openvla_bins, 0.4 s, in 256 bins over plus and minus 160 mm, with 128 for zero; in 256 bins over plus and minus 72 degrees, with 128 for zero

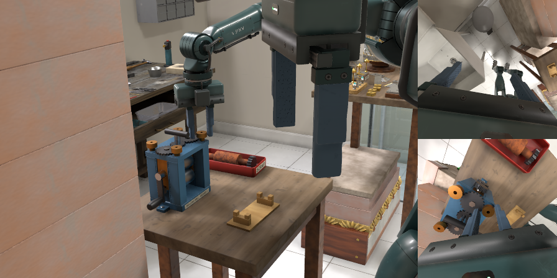R -19 -17 1195, 4 94 35, 97 -12 22, 33. L 81 -4 424, 4 94 35, -12 -34 93, 110. Base. Camera 561, -4 -94 -35

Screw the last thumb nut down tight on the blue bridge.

128 127 128 125 49 99 77 128 128 128 128 128 128 255 128 128 128
